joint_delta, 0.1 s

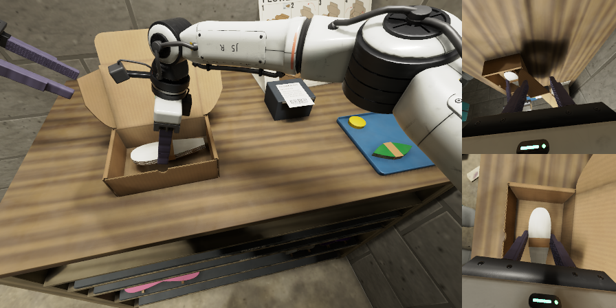R joints 97 -6 -102 58 -67 69 -36, 498 144 873, -3 29 -96, 99 12 0, 57. L joints 100 54 -95 53 136 -84 96, 593 336 1005, 20 -67 -71, 98 17 11, 58. Torso joints 298. Base. Head -3 50. Camera 147 -4 1263, 64 -3 -77, -5 -100 0

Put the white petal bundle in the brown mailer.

R488497479500501475497486 L500500500499500500500500 B500500500 E501500
